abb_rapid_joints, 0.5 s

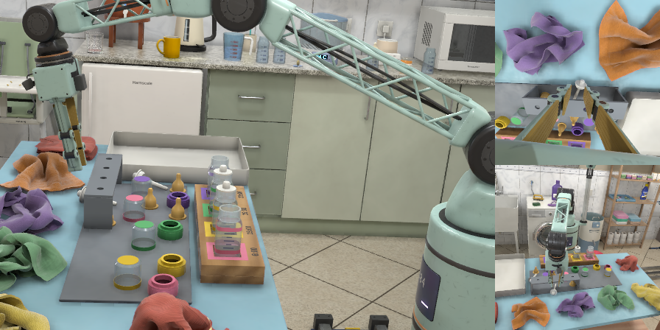R joints 15 63 44 0 87 -9, 984 -250 119, -22 5 -97, -10 -99 -3, 34. Torso joints 29. Base. Camera 732 1453 683, -10 -95 -31, -99 8 8
MoveAbsJ [14.6,62.5,43.8,-0.3,86.6,-8.7], vmax, fine, tool0;
g_MoveTo 34.1;
Set_torso [29.4];
Set_base [0.0,0.0,0.0];

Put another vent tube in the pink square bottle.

MoveAbsJ [14.7,67.3,38.6,-0.3,87.5,-0.6], vmax, fine, tool0;
